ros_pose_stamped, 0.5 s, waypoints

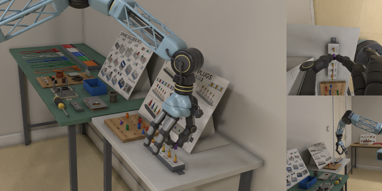R 785 -193 98, -7 -2 -100, -98 -20 7, 6, tips 0 -16 176, 30 95 176, 0 14 178, -30 94 176. Camera 367 -1213 676, 26 90 -36, 96 -27 3
pose: {position: {x: 0.7850, y: -0.1926, z: 0.0978}, orientation: {x: 0.774, y: -0.632, z: -0.023, w: 0.029}}
gripper: {position: 0.0061}
thumb: {thumb_x: 0.0000, thumb_y: -0.0157, thumb_z: 0.1755}
index: {index_x: 0.0303, index_y: 0.0951, index_z: 0.1760}
middle: {middle_x: 0.0000, middle_y: 0.0136, middle_z: 0.1781}
ring: {ring_x: -0.0303, ring_y: 0.0941, ring_z: 0.1760}

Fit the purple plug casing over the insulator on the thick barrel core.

pose: {position: {x: 0.7851, y: -0.1980, z: 0.0872}, orientation: {x: 0.774, y: -0.633, z: -0.022, w: 0.025}}
gripper: {position: 0.0000}
thumb: {thumb_x: 0.0000, thumb_y: -0.0075, thumb_z: 0.1720}
index: {index_x: 0.0303, index_y: 0.0960, index_z: 0.1759}
middle: {middle_x: 0.0000, middle_y: 0.0005, middle_z: 0.1722}
ring: {ring_x: -0.0303, ring_y: 0.0941, ring_z: 0.1759}
